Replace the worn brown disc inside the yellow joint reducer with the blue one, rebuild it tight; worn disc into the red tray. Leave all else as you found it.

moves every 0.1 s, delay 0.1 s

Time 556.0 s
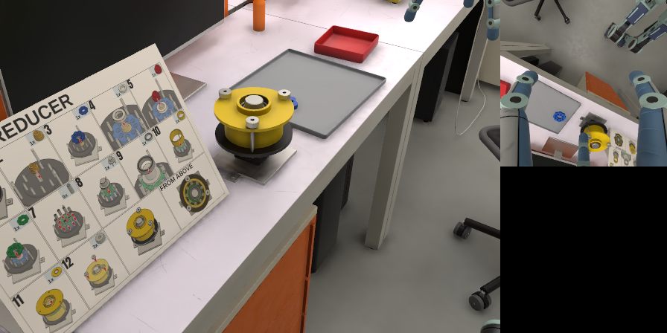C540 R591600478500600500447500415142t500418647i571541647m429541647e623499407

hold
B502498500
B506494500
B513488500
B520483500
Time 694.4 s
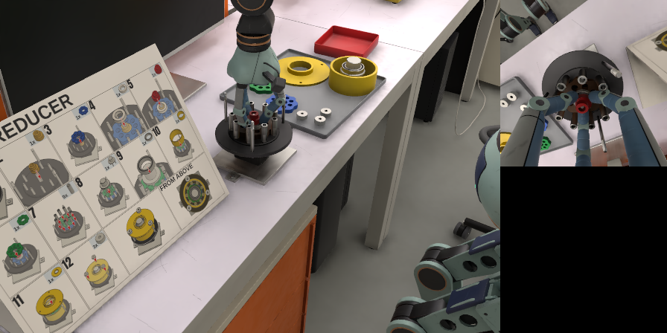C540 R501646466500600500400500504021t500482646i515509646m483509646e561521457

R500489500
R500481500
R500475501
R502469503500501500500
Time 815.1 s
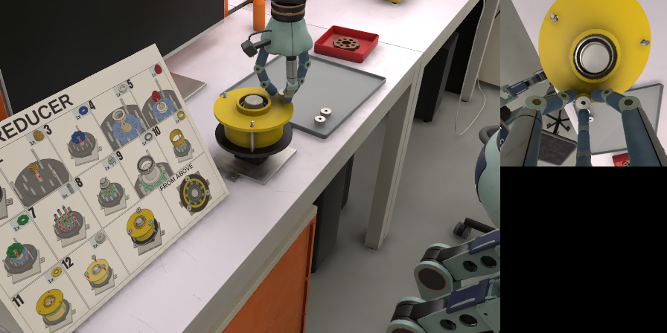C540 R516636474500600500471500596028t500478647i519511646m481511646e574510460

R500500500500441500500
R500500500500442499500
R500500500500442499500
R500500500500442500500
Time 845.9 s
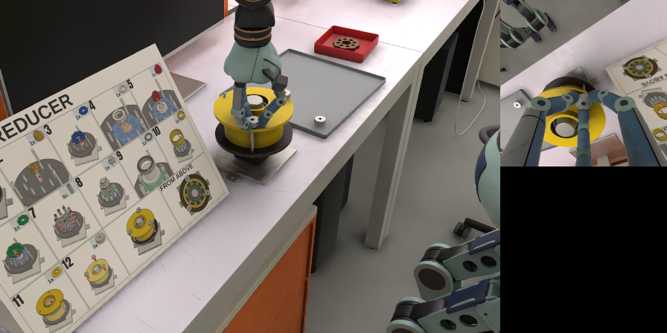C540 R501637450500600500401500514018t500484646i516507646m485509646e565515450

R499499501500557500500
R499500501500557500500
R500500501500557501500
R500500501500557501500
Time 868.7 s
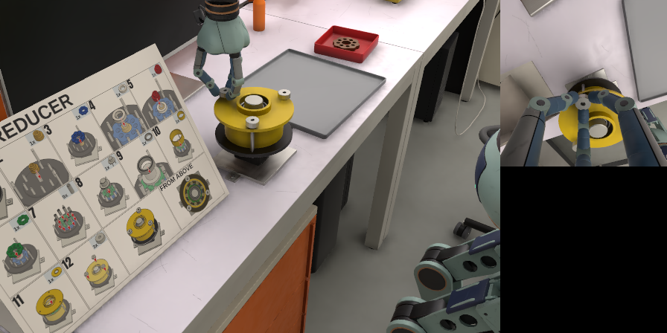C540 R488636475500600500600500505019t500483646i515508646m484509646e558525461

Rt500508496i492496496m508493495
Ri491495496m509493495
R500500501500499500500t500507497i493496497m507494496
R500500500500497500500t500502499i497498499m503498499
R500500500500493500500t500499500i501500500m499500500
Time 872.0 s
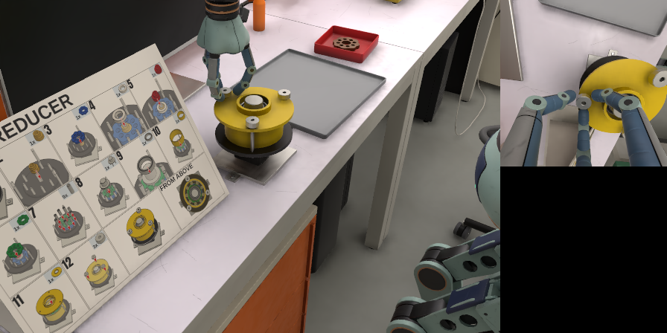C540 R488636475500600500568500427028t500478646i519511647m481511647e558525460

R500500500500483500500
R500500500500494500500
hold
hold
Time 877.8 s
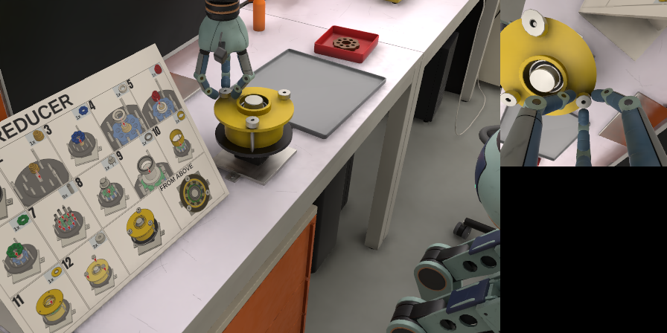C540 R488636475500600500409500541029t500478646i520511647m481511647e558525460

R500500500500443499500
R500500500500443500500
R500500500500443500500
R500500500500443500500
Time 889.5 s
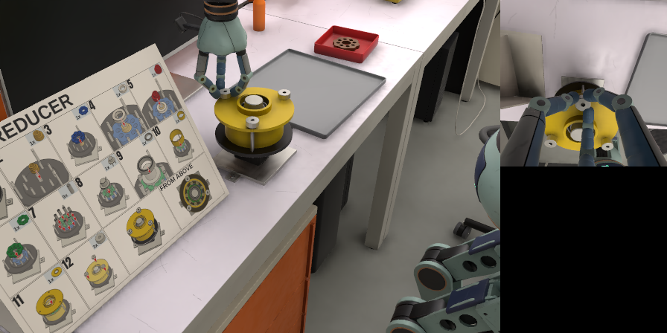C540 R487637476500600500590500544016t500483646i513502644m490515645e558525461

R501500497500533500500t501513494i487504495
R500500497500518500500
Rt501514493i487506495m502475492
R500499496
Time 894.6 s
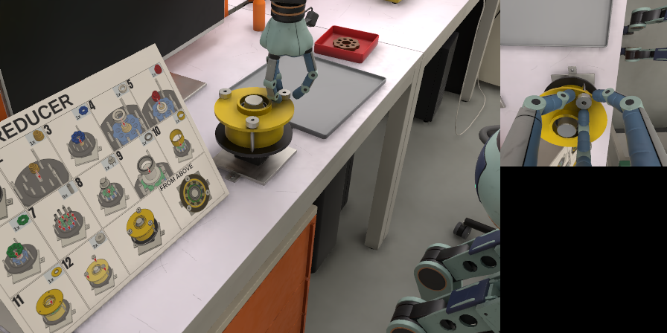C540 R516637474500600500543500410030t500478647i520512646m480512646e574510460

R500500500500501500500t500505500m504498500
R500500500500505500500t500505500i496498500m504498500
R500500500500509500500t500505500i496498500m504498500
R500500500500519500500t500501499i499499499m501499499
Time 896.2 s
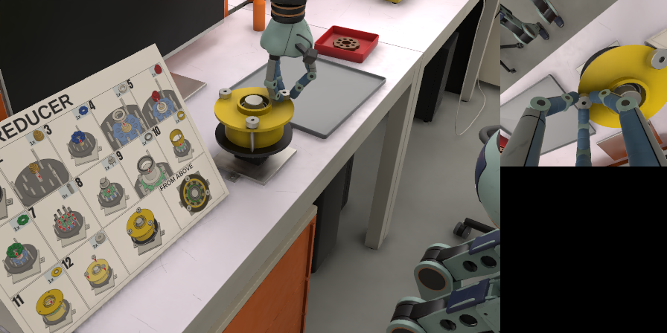C540 R516637474500600500402500522018t500484646i516509646m485509645e574510460

R499499500500555500500
R499500500500556501500
R499499500500556501500
R499499500500556501500
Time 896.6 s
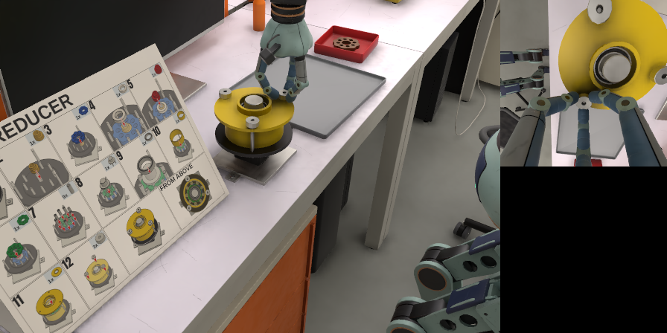C540 R516637474500600500451500587018t500483646i516508646m485509645e574510460

R499500500500556500500
R499499501500556500500
R499499501500556501500
R499499501500556501500i482495492m511490493
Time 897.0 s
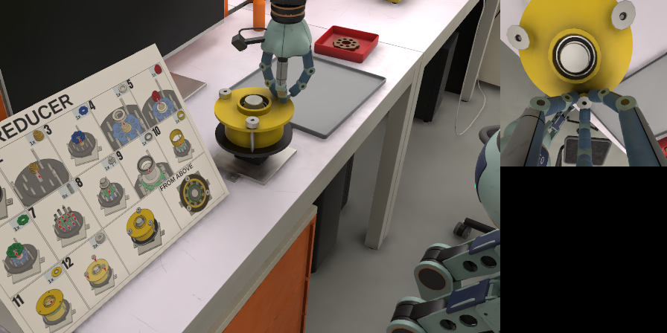C540 R516637474500600500531500595018t500483646i517506645m487511645e574511460

R500499501500556500500i483499493m510486493
R501499500500556500500t500511495i484504494m507484494
R501499500500554500500t500512494i482506494m506480493
R502499499500545500500i483509494m504476492
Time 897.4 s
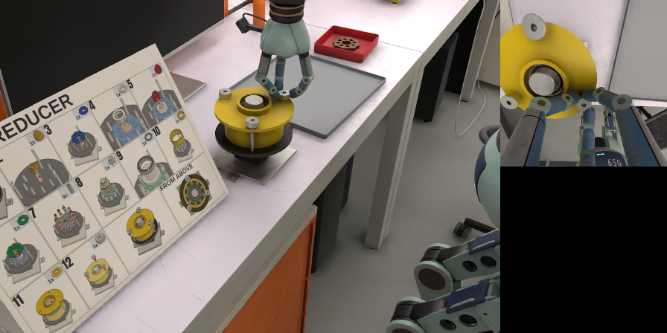C540 R516637474500600500591500540017t500485645i515500644m491517645e574511460

R501500498500533500500i485507495m503475493
R501500497500518500500t501512494
Rt501513494i486508496
hold
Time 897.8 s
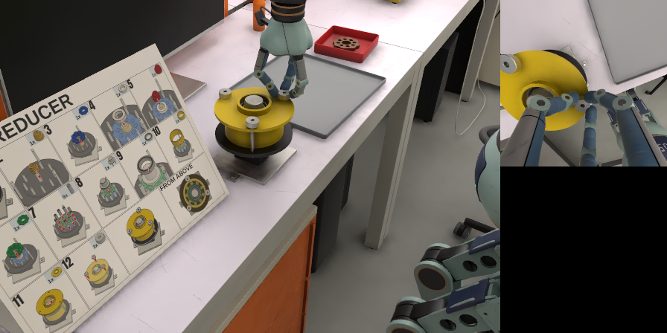C540 R516637475499600500600501501016t500484646i513502644m494517644e574510460

hold
Rt500507497i494502498m503490497
Rt500500499i499500500m500499500
Rt500498500i502501500m498501500
Rt500496500i502503500m495501501
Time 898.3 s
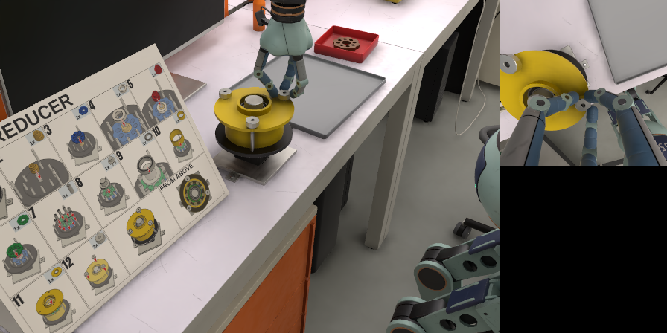C540 R516637475499600500600501501019t500483646i515501644m496519644e574510460

Rt500493500i505507500m490502501
Rt500493500i506508501m486497502
Rt500496501i506509502m488495502
Ri503508502m492494502
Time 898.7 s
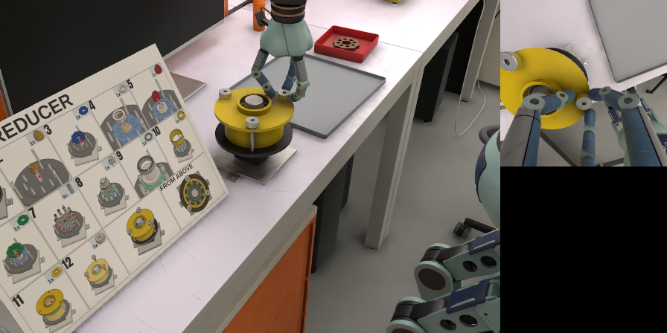C540 R516637474500600500600500501031t500475646i521507645m485519645e574510460

Ri500505502m496496501
Ri499502501
Rm499498500
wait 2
R500489500t500488500i510505500m490506500
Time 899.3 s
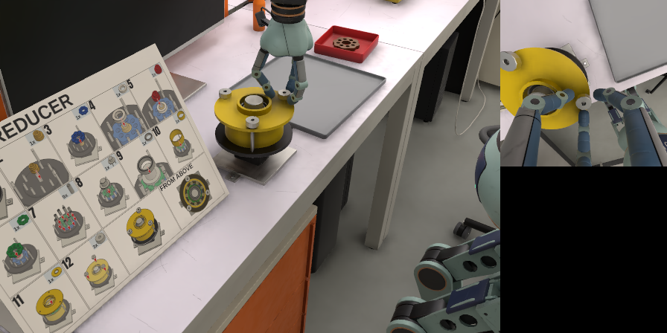C540 R516637474500600500600500501034t500475647i522513647m478513647e574510460

R502478500t500487500i511506500m489507500
R509471497m490506500
R516469494
R525470492
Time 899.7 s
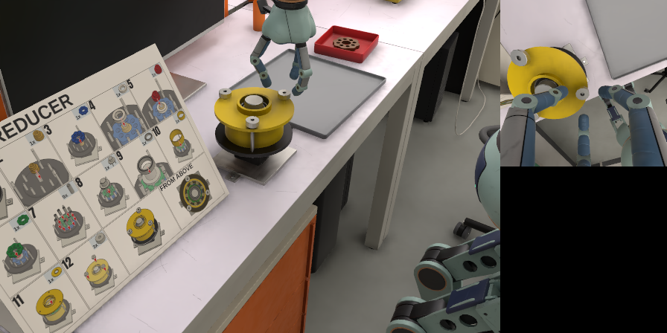C540 R518629474499600500600501501056t500463647i531518647m469518647e579506458

R531473490500500499500
R533476489
R530480490
R524484492
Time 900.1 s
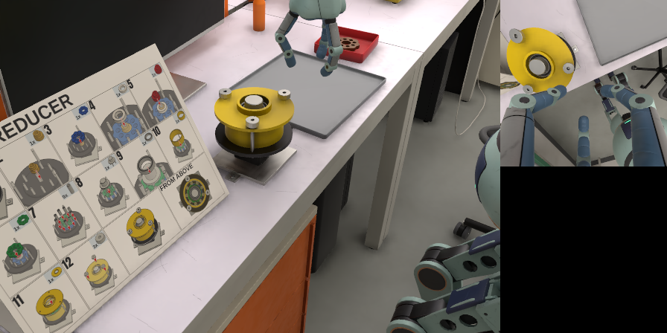C540 R530617470499600500600501501060t500462647i533519647m467519647e595498454

R516489495
R508494497
hold
hold
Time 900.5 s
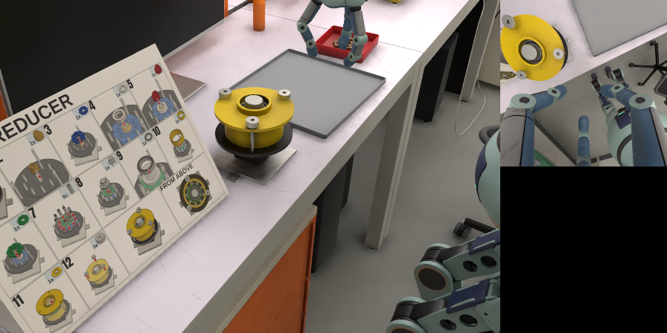C540 R538612467500600500600500501060t500462647i533519647m467519647e604494451

hold
hold
hold
hold
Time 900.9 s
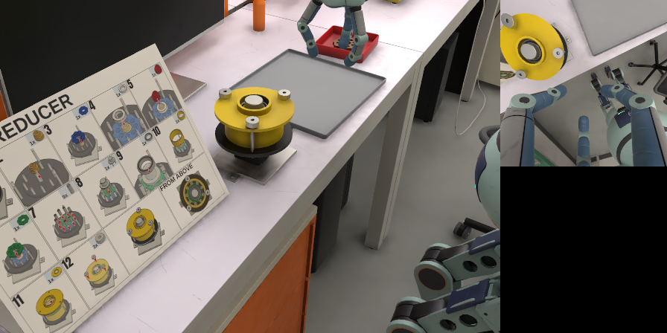C540 R538612467500600500600500501060t500462647i533519647m467519647e603494451

hold
hold
hold
hold
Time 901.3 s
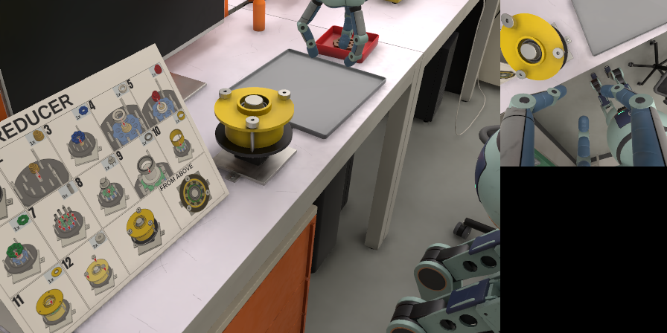C540 R538612467500600500600500501060t500462647i533519647m467519647e603494451

hold
hold
hold
hold
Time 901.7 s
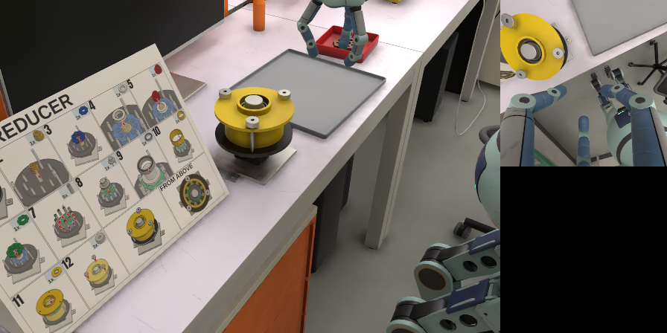C540 R538612467500600500600500501060t500462647i533519647m467519647e603494451

done
